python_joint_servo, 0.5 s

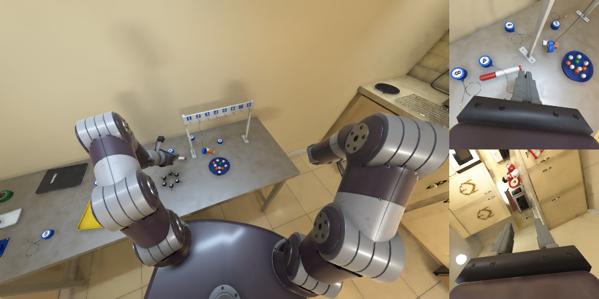R joints 13 10 24 116 64 -65 -103, 443 -459 333, 36 -91 -18, 14 25 -96, 46. L joints 39 17 44 100 102 36 26, 456 345 117, 65 -21 -73, -32 -95 -1, 2. Torso joints 755. Base. Head 9 51. Camera 17 12 775, 62 9 -78, 15 -99 0
right.servo_j([0.220, 0.182, 0.424, 2.032, 1.119, -1.128, -1.802])
right.gripper.move(0.046)
left.servo_j([0.685, 0.304, 0.767, 1.749, 1.779, 0.634, 0.455])
left.gripper.move(0.002)
torso.move(0.755)
base.move(0.000, 0.000, 0.000)
head.move(0.149, 0.893)

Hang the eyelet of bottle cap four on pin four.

right.servo_j([0.220, 0.182, 0.424, 2.031, 1.118, -1.127, -1.802])
left.servo_j([0.706, 0.012, 0.647, 2.059, 1.651, 0.609, 0.649])
left.gripper.move(0.000)
base.move(0.000, 0.000, -0.001)
head.move(0.146, 0.893)
